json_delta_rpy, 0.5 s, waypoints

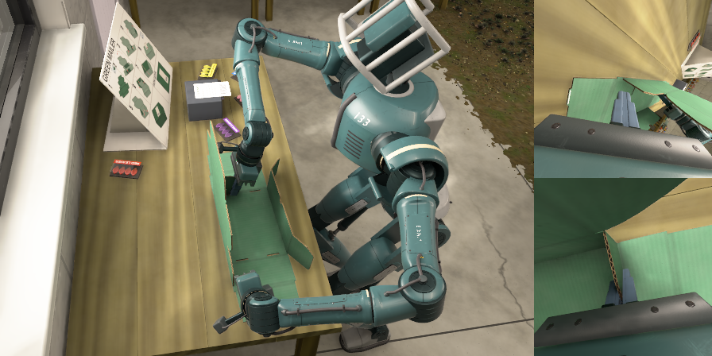R 430 -2 17, 31 1 -95, 4 -100 0, 2. L 455 338 52, 8 -72 -69, 15 -67 72, 0. Base. Camera 556 978 1111, -15 -67 -73, -98 19 3

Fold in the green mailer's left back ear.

{"right": {"position": {"x": 2.7, "y": -2.3, "z": -16.8}, "rotation": {"roll": -0.3, "pitch": 1.2, "yaw": 0.2}, "grip": 0.00}, "left": {"position": {"x": 42.4, "y": -33.7, "z": -11.1}, "rotation": {"roll": -3.7, "pitch": 0.1, "yaw": 0.6}}, "base": {"forward": 0.0, "left": 0.1, "turn_left": 0.0}}
